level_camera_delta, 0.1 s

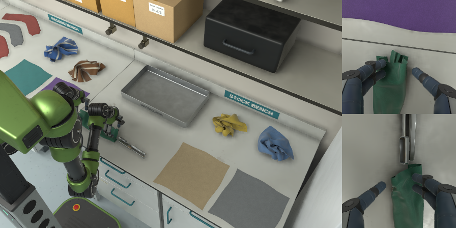R -311 1400 1053, -1 100 -1, -54 -1 -84, 51, tips 0 -34 145, 12 33 147, -12 33 147. L -502 1400 1175, -1 100 -1, 51 1 86, 50, tips 0 34 145, 12 -33 147, -12 -33 147. Base. Camera 1437, -1 77 64, 100 1 0

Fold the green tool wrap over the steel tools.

R496474494501500499501t500500500i500500500m500501500 L495473494502500499499t500500500i500499500m500500500 B500500500
